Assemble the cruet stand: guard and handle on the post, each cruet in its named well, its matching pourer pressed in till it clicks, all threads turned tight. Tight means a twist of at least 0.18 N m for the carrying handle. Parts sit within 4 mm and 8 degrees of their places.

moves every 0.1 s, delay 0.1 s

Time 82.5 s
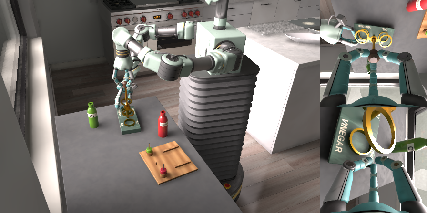C533 R445709570471563428408461503008t500488646i511506647m490507647e475639673 L459662548500600500587500451021t500519643i517492643m485490643e513620506

Rt500493503
Lt500476486i467517474
L500498500500499500500
hold
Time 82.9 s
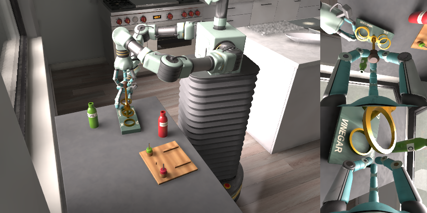C533 R445709570471563428408461503009t500488646i511506647m490507647e475639673 L459662548500600500591500458021t500519643i517492643m485490643e513621506

hold
hold
L501499500500525500500
L501499500500550500500e500494501
L501499500499569500500
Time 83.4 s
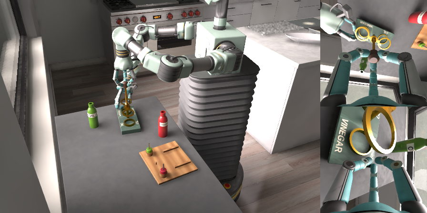C533 R445709570471563428408461503009t500488646i511506647m490507647e475639673 L459662548500600500585500447021t500519643i517492643m485490643e513619506

L501499500499575500500
L501499500499576500500
L501499500500577500500
L501499500500577500500
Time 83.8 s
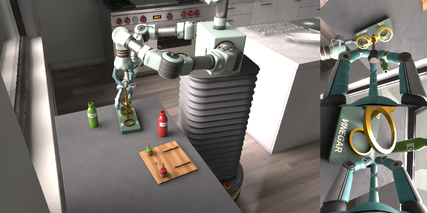C533 R445709570471563428408461503009t500488646i511506647m490507647e475639673 L459662548500600500516500401021t500519643i517492643m484490643e514615506

L500499500500577500500
L500499500499577500500
L500499500499577500500
L501499500499577500500
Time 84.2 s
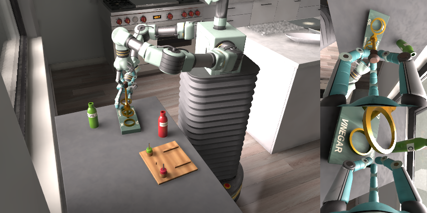C533 R445709570471563428408461503009t500488646i511506647m490507647e475639673 L459662548500600500433500426021t500519643i517492643m484490643e515610506

L500499500500577500500
L500499500500577500500
L500499500500577500500
L501499500499576500500e500495503
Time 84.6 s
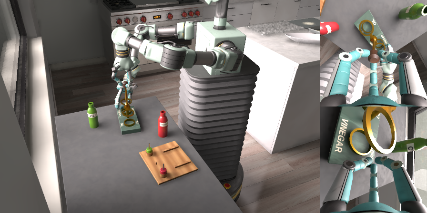C533 R445709570471563428408461503009t500488646i511506647m490507647e475639673 L459662548500600500400500505021t500519643i516492643m484490643e516607507

L500499500500576500500i467516474m531518475
L500499500500577500500
L500499500500577500500
L501499500500577501500
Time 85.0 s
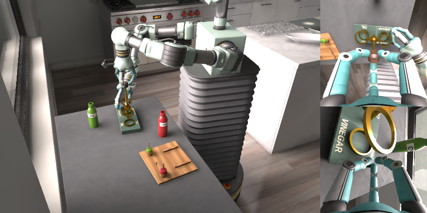C533 R445709570471563428408461503009t500488646i511506647m490507647e475639673 L459662548500600500432500573021t500519643i516492643m484491643e516605507

L501499501500577500500t500477487i468516475m530518476
L501499500500577500500t500478488i469515477m529517478
L501499501499577500500t500484491i476512484m523513485
L501499500500577500500t500494498i491504496m509505496
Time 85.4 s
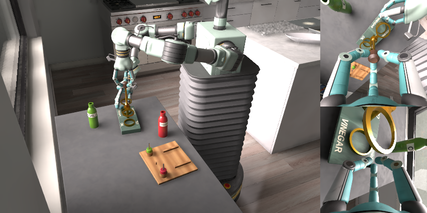C533 R445709570471563428408461503009t500488646i511506647m490507647e475639673 L459662548500600500526500597021t500519643i516492643m484491643e517602508

L501499500500569500500t500501500i500499500m500499500
L501499500500528500500t500502500i501499500m498499500
L501499500500480500500t500503500i502499500m498499500
L501500500500443500500t500503500i502498500m497498500
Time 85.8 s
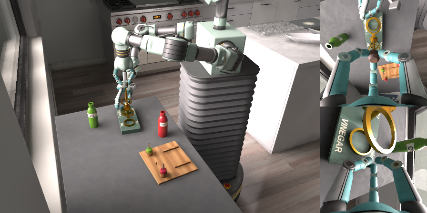C533 R445709570471563428408461503009t500488646i511506647m490507647e475639673 L459662548499600500578500562025t500521644i518490644m482490644e518600508

L501500501500428500500t500508501i507495501m493496501
L500499501500424500500t500507502i508494502m492496502
L500499501500423500500t500506502m493496502e496511500
L500499501501423500500t500504502
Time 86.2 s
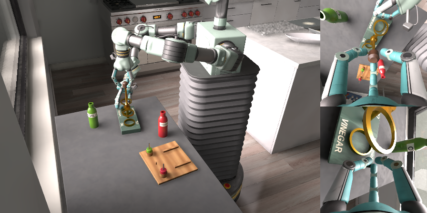C533 R445709570471563428408461503009t500488646i511506647m490507647e475639673 L459662548500600499507501600041t500529645i525486645m476486645e517602508

L501500501501423501500
L501499500500423501500m498499501
L501499501500423500500
L501499501500423500500
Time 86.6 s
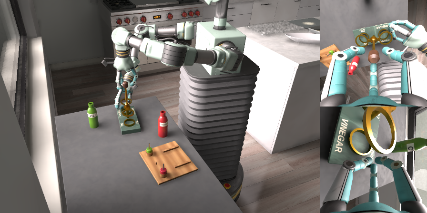C533 R445709570471563428408461503008t500488646i511506647m490507647e475639673 L459662548499600500427500568047t500532647i527484646m473484646e516606507

L500499501500423500500i501500500
Rt500493504 L501500500500423500500
L501500501500423500500
L501499501500423500500
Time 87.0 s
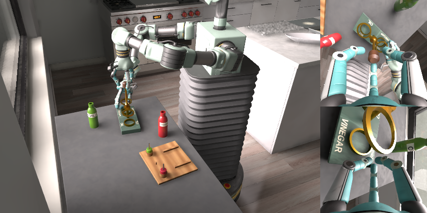C533 R445709570471563428408461503008t500488646i511506647m490507647e475639673 L459662548500600500401500486048t500532647i528484646m472484647e516608506

Rt500492503 L500499501500424500500t500499500
L500499500501424500500t500494498i494503498m507504498e496514500
L500499500500423501500t500497500i498501500m503502500
L501500500500423501500t500497500i497502501m503502500
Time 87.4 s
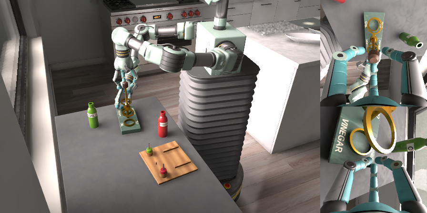C533 R445709570471563428408461503008t500488647i511506647m490507647e475639673 L459662548500600500439500421046t500531646i527485646m473484646e515611506

L501500501500423500500t500493498i491505497m509505497
L501500501501423500500t500498501i499501501m502501501
L500499501501423500500t500496499i495503498m506503498e494518503
L500499500500423500500t500487495i484509493m516509492
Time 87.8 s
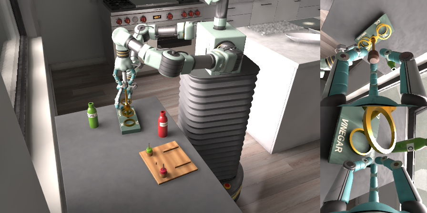C533 R445709570471563428408461503009t500488647i511506647m490507647e475639673 L459662548500600500534500406032t500525646i521488645m480488645e514617506

Rt500492502 L500499500500428500500t500496501i498501501m502501501
L501499500500448500500t500499502i504497503m495498503
L501499500500472500500t500494498i489505496m510506496
Rt500493503 L501500501t500480488i473515481m526515482
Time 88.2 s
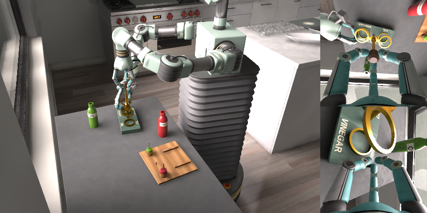C533 R445709570471563428408461503009t500488646i511506647m490507647e475639673 L459662548500600500589500455028t500521647i520489646m481489646e513621506

Lt500471480i463521469m536521469
Lt500473482i465520471m533519472
Li466520472m533518473
hold
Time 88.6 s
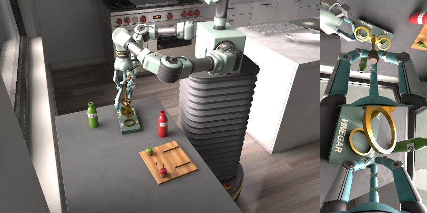C533 R445709570471563428408461503009t500488646i511506647m490507647e475639673 L459662548500600500591500459021t500518644i517490644m484492644e513621506

Rt500493504 Lt500475484
L500497502
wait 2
L500497502500525500500
L500497502500549500500
L500497502500569500500
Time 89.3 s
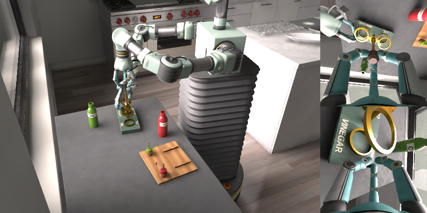C533 R445709570471563428408461503008t500488646i511506647m490507647e475639673 L459662548500600500580500440021t500518644i517490644m484492644e513620506

L500497502500575500500
L500497502500577500500
Rt500492503 L500497502500577501500
L500497502500577501500
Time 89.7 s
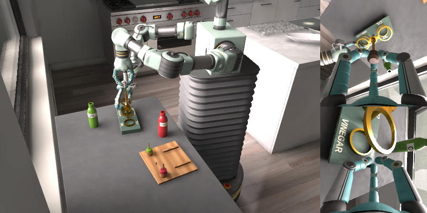C533 R445709570471563428408461503008t500488646i511506647m490507647e475639673 L459662548500600500505500400021t500518644i517490644m484492644e514615506

L500497502500577500500
L500497502499577500500
L500497502499577500500
L500497502500577501500
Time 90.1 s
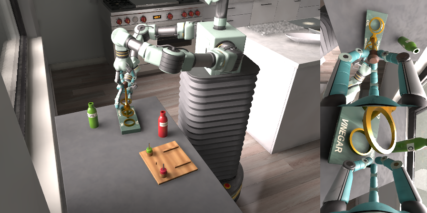C533 R445709570471563428408461503008t500488646i511506647m490507647e475639673 L459663548500600500433500425021t500518644i516489644m484493644e515611506

L500497502500577500500i468522473m534516474
L501497502500577500500e500494503
L501497503500577500500
L501497502500577500500
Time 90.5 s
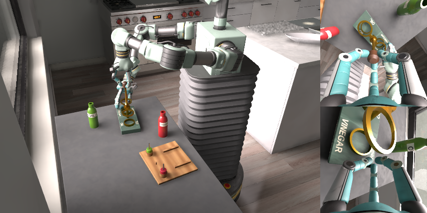C533 R445709570471563428408461503008t500488646i511506647m490507647e475639673 L459663548500600500400500504021t500518644i516489644m483493644e516608507

L501497503500577500500
L501497503500578501500i472527473m537511473
L502497502500578500500i475531472m538508473
L502497501500578500500t500479488i479534476m533501480
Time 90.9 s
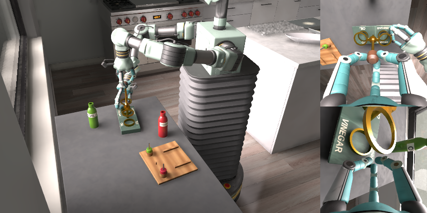C533 R445709570471563428408461503008t500488646i511506647m490507647e475639673 L459663549500600500441500580019t500516643i510481643m485502642e516605507

L501497500500577500500t500479487i480538474m531497480
Rt500491504 L501497500500577500500t500483491i485539478m521489490
L500497501500577500500t500490494i485530483m512491496
L499498502500578500500t500498499i496507497m503498500
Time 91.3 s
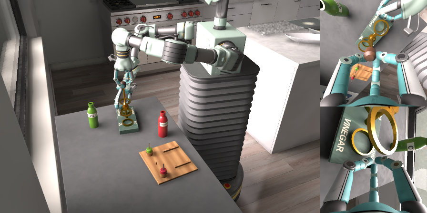C533 R444709570470564429408461503007t500490645i511506647m490507647e475639673 L460662548500600500525500597004t500511641i502486639m496501638e517603508

Rm499499500 L499499503500570500500t500505502i509491506m495505502
Rt500488505m499498500 L500500503500528500500t500516504i522489508m482493506
L501499504500480500500t500515504i530490509m481488507
Rt500487505m498498500 L501499504500444500500t500512503i533500507m481485506
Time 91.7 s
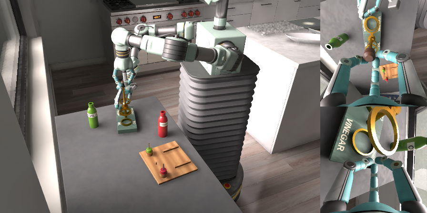C533 R444709570471564429408461503007t500490646i511506647m490507647e475639673 L459662548500600500572500569030t500523644i514475644m483497643e517601508

L501499503500429500500t500506502i525504503m488487504
L501499500500424500500t500503501i507507501m495493502
Rm498499500 L501500499500423500500i496506499e496512499
L501500499500423500500t500501500i492505499
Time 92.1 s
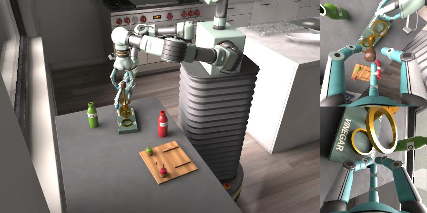C533 R444709570470563429408461503007t500489646i511506647m490506646e475639673 L459662549500600500496500600049t500529647i533482647m473485646e517602508

Rm497499500 L501500500501423500500t500501500i494503499
L501499500501423500500
Rt500488505 L501499500500423500500
Rm497500501 L501499500500423500500
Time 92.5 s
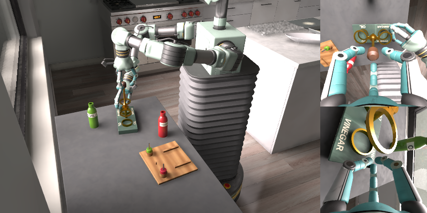C533 R444709570470563429408461503008t500489646i511506647m489506646e475639673 L459662549500600500427500568045t500530647i527485646m473485646e516605507

Rt500487505 L501498500500423500500
L501499500500423500500
L501499500500423500500
L501499500500423500500
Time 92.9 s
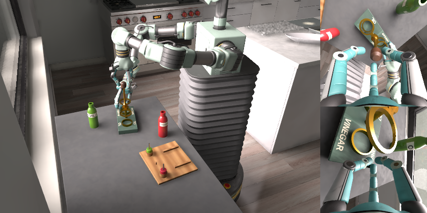C533 R444709570470563429408461503008t500489646i511506647m489506646e475639673 L459662549500600500403500475045t500530647i527485646m473485646e516608506

Rm497501502 L501499500500423500500
L501499500500423500500
Rt500487504 L501498500500424500500t500497500i497502500m503501500e495514502
L501499500501424500500t500493498i491505497m509505497
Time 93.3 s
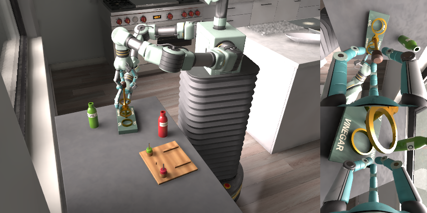C533 R444709570470563429408461503008t500489646i511506647m489505646e475639673 L459662549500600500458500409044t500530647i527485646m474485646e515612506

L501499500501423500500t500497500i498501500m502501500
L501499500500423500500t500496499i496502499m504503499
Rm497502502 L501498500500423500500t500488496i486508494m514509494
L501499500500423500500t500478490i474515485m527517484
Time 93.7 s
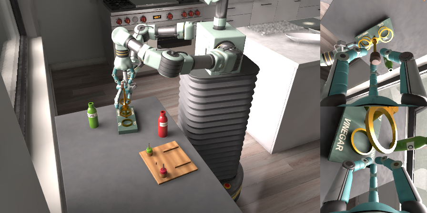C533 R444709570470563429408461503008t500488646i511506647m490505646e475639673 L459662549500600500544500410032t500523645i520489645m478485646e514616506

Rt500488505 L502499500500427500500t500472483i466519474m536523472
L503499499500448500500t500476485i475514480m533525472
L503498499500471500500i475510482m529529473
Rt500489504 L502497498t500479487i475507483m526532474
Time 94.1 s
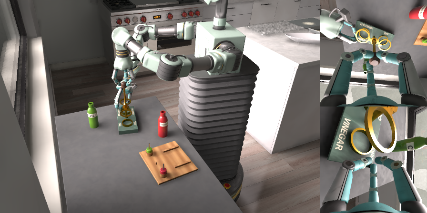C533 R444709570471563428408461503009t500487646i511506647m489506647e475639673 L459662549500600500590500456018t500516642i512499640m489480643e513620506

Rt500490504 Li474506483m523533475
Li474505483m523534475
Li475503483m523535474
Rt500491504 L501497498500501500500
L502497497500518500500i475502484m523536473
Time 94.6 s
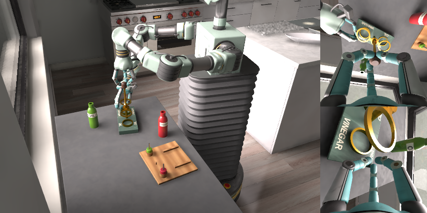C533 R444709570471563428408461503010t500487647i511506647m488507647e475639673 L459662549500600500591500459017t500516642i511500640m488481643e513620507

Rt500492504m498501500 L503497496500543500500
L503497495500563500500t500478486i475500484m523537472
Rt500492503m499500500 L502498493500574501500e505488496
Rt500493503m501499500 L501498492500577501500t500479487i479503486e504489497
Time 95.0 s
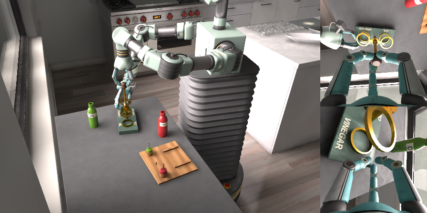C533 R445709570471563428408461503011t500487647i511506647m487507647e475639673 L460662549500600500563500422016t500516642i506496639m479486645e513618506

Rt500493502m502499499 L500498490500578500500i484506488m534529471e504488498
L498499490499578500500t500481488i491508493m540524471e503487500
Rt500493502 L497499491499578500500i493515489m548513471e503486501
L496499493499578500500e501488503
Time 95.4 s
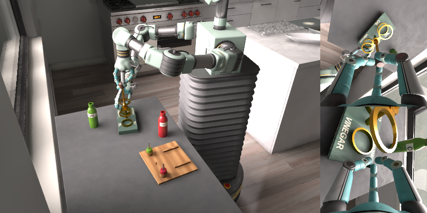C533 R445709569471563428408461503008t500488646i511506647m489506647e475639673 L460662547499600500469500405020t500509640i495493634m464502644e516613505

L496499496499578500500
L495498499500579500500t500489492i495511492m552505472
L495497503500580500500
L497496506500580500500t500493495i498509496m550503476
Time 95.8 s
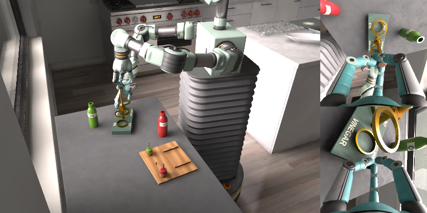C533 R444709570471564429408461503007t500490645i511506647m490507646e475639673 L458662544500600500412500453016t500505638i494496632m464506643e516611505

Rt500490505m499500501 L497498507499580500500t500498499i504505502m543501481
Rt500489505 L496500507499580500500t500495501i503506507m523503491
Rt500488505m498499501 L496502509499580500500t500514510i520493516m496490507
Rt500487506 L497505510499580499500t500517510i521493516
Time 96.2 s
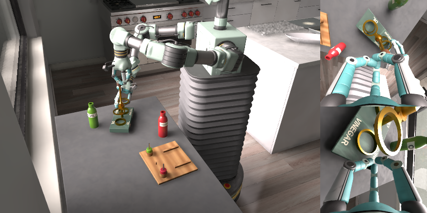C533 R444709571470564429408461503006t500491645i511506647m490507646e475638673 L457660544498600501413498549001t500503639i493495632m486501643e517605507

Rt500486506 L498507511499575499500t500521508i523493515m497492503
L499509510499552498500t500522507m499494501
Rt500486506m498498501 L501510509499529498500t500523507i508500504
Rt500485506m497498501 Lt500523506
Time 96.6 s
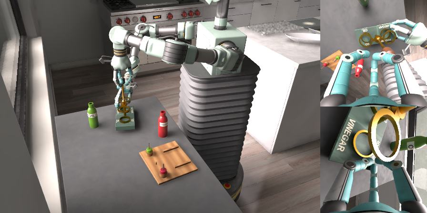C533 R445709571470564429408461503007t500490645i511506647m490507646e475638674 L456660546498600502459498591014t500508641i515489646m483491646e516603508

Lt500522506
Rt500485506 Lt500524507
R500499501500500500500t500485506m497499501 L500499501500500500500t500524509
Rt500484506 Lt500524509
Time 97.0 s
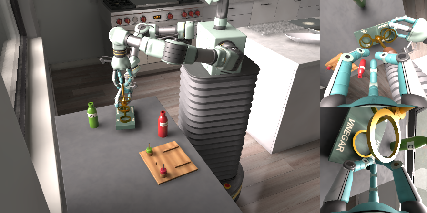C533 R444709571470564429408461503007t500490645i511506647m490506646e475638674 L456660546499600502462497592018t500513640i516490647m484491646e516603508

Lt500522508
Rm500501500 Lt500517506
R503502499m501501500
Rt500488504m502501499 Lt500510504
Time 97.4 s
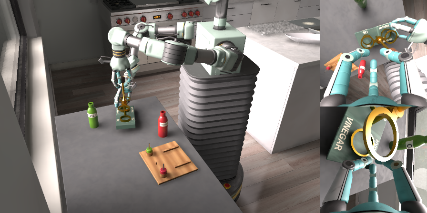C533 R444708571470564429408461503010t500486647i511506647m488506647e475637674 L455660545498600503460497592027t500527647i516490647m484491646e517603507

Rt500489504 Lt500507503
Rt500490504 Lt500505503
Lt500505502
Rt500491504 Lt500505502
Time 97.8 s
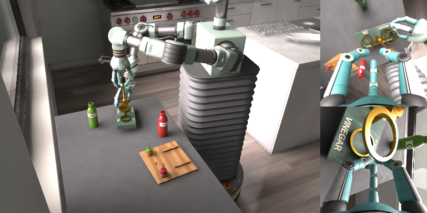C533 R444708571470564429408461503010t500486647i511506647m489506646e475637674 L455660545498600503460497592025t500523648i516490647m484491646e517603507

Lt500505502
Rt500492504 Lt500505502
hold
Rt500492503 Lt500506501
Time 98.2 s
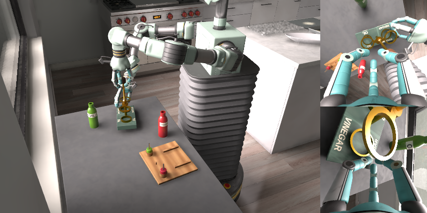C533 R444708571470564429408461503009t500486647i511506647m489506646e475637674 L455660545498600502460497592022t500520648i516490647m484491646e517603507

Rt500493503
L502500505t500510501i503498499m497498500
L502500503t500512501
Rt500494502 L502500502t500513502
L502501500t500512502
L502502499
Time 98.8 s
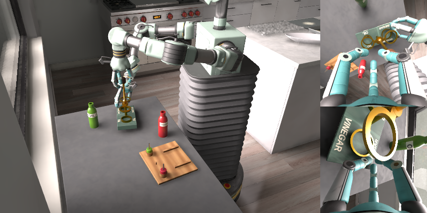C533 R444708571470564429408461503009t500487647i511506647m489506646e475637674 L456660544498600502460497592028t500522646i519489646m481489646e517603507

L503502498
Rt500498501 L503501496t500503500
Rt500499501 L502501493t500495499
L502501493t500492499
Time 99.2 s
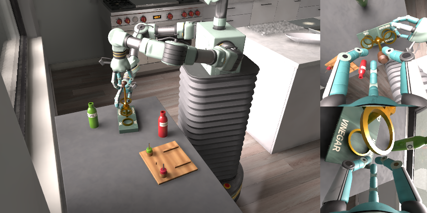C533 R444708571471564429408461503011t500485648i511506647m489506646e475638674 L456661543499600502461498592035t500532648i519489646m481489646e518604506

Rt500500501 L502502493t500490498
Rt500499500 L502501494t500490498
Rt500500499 L503501494t500492498
L502500495
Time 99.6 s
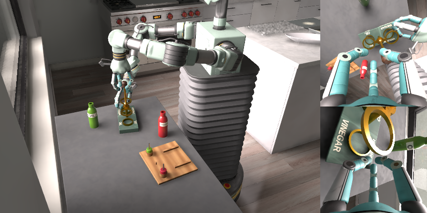C533 R444708571471564429408461503010t500486648i511506647m489506646e475638674 L456662541499600502461498592029t500522646i519489646m481489646e519604504

Rt500501500 L502500496
Rt500501500 L501499496t500501500
L500497495t500503501
L500492494
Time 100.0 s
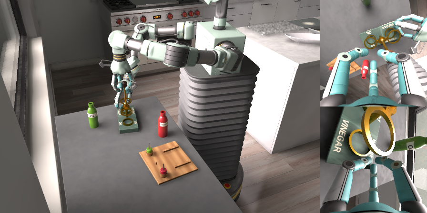C533 R444709571471564429408461503009t500487647i511506647m489506646e475638674 L456662539499600502462498592027t500520646i519489646m481489646e519604504

Rt500501500 L500486495
L501481498t500509500i507496500m493496500
L501479501
L501482503500487500500
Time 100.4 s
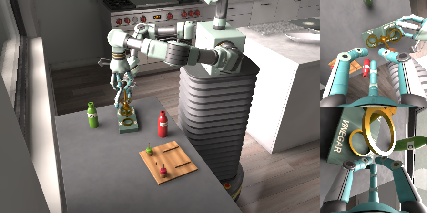C533 R444709571471564429408461503009t500488647i511506647m489506646e475638674 L456658537499600502462497592035t500526647i522487646m478487646e520601504

L501488504499465500500
L502494506499444500500
L502497508499432500500
L503498512500428500500
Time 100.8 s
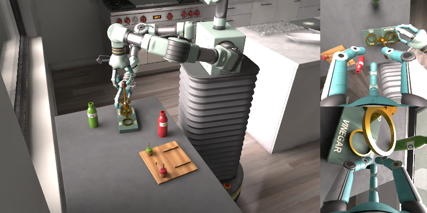C533 R444709571471564429408461503008t500488647i511506647m489506646e475638674 L456654538498600501428498569045t500530647i526485646m474485646e519600505

L503498514500427500500
Rt500499500 L503498516500427500500
L503498518499427500500
L503498518500427500500e488511511
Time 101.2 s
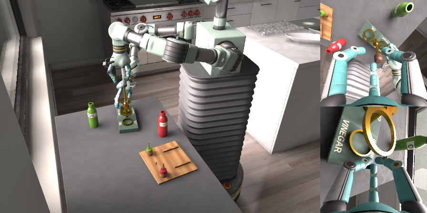C533 R444709571471564429408461503008t500488647i511506647m489506646e475638674 L456654543498600499400498492045t500530647i526485646m474485646e517602507

Rt500499500 L503498518500427500500
L502498516501427500500
L502498514501427500500
L502498511501427500500
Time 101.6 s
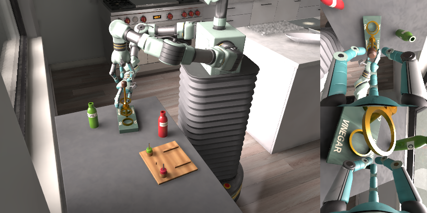C533 R444709571470564429408461503009t500488646i511506647m489506646e475638674 L457654549500600498440499420045t500530647i526485646m474485646e514605510

L502498508500427501500
L502499505500427501500
L502499503500427501500
L502499501500427501500
